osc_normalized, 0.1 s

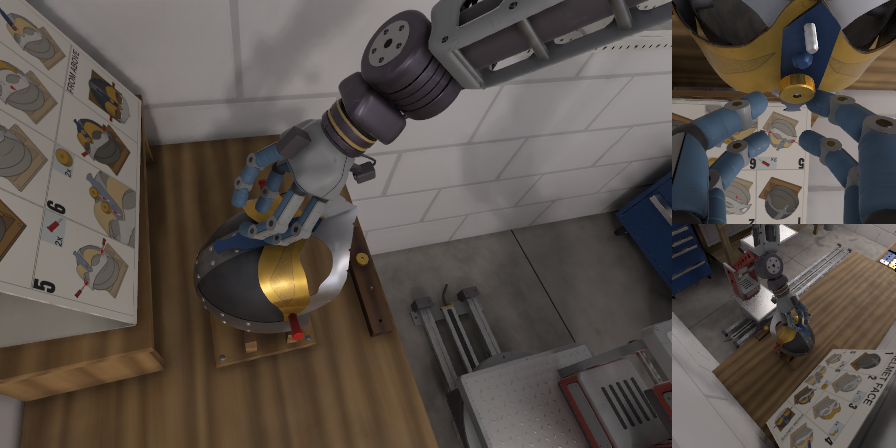R 781 -373 275, 61 5 -79, -8 100 0, 29, tips 19 -20 147, 18 25 148, -18 20 147, -18 -20 146. Base. Camera 821 -95 702, -26 -48 -83, -95 26 15

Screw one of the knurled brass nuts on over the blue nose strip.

[-0.065, 0.029, 0.001, 0.000, 0.000, 0.000, 0.62, 0.000, -0.007, 0.000, 0.000, 0.000, 0.000, 0.000, 0.000, 0.000, 0.000, 0.000, 0.000, 0.000, 0.000, 0.000]
